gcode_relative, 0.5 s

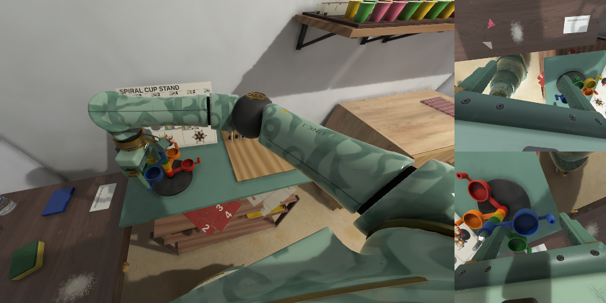R 461 97 187, 0 1 -100, -93 36 0, 96. L 361 388 346, 0 0 -100, 89 -45 0, 110. Base. Camera 124 -27 577, 62 -24 -75, -36 -93 0

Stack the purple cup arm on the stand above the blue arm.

T1 G91 G1 X-5.3 Y-120.3 Z8.4 A-0.2 B0.2 C17.5 S96.1
